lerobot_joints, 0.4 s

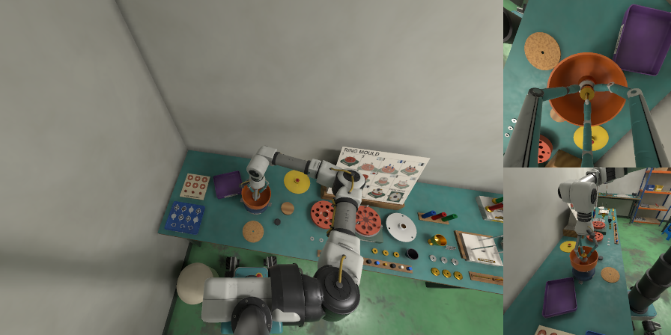R joints 74 29 -93 92 -104 80 -109, 479 -32 148, -1 0 -100, 99 -10 0, 33, tips 0 -23 199, 20 11 200, -19 12 199. Torso joints 488. Base. Camera 44 -7 1226, 48 0 -88, -1 -100 0
{"j1.pos": 74.3, "j2.pos": 28.7, "j3.pos": -93.0, "j4.pos": 91.8, "j5.pos": -104.4, "j6.pos": 80.2, "j7.pos": -109.4, "grip.pos": 19, "thumb_x.pos": 0.0, "thumb_y.pos": -22.6, "thumb_z.pos": 199.2, "index_x.pos": 20.2, "index_y.pos": 10.9, "index_z.pos": 199.6, "middle_x.pos": -19.2, "middle_y.pos": 12.1, "middle_z.pos": 199.3, "t1.pos": 488.4, "forward.pos": 0.0, "left.pos": 0.0, "turn_left.pos": 0.0}

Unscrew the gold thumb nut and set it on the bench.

{"j1.pos": 70.8, "j2.pos": 29.0, "j3.pos": -88.2, "j4.pos": 92.1, "j5.pos": -107.3, "j6.pos": 83.2, "j7.pos": -50.8, "grip.pos": 20, "thumb_x.pos": 0.0, "thumb_y.pos": -23.6, "thumb_z.pos": 199.2, "index_x.pos": 20.8, "index_y.pos": 11.5, "index_z.pos": 199.6, "middle_x.pos": -20.9, "middle_y.pos": 11.9, "middle_z.pos": 199.2, "t1.pos": 488.4, "forward.pos": -0.1, "left.pos": -0.1, "turn_left.pos": 0.0}
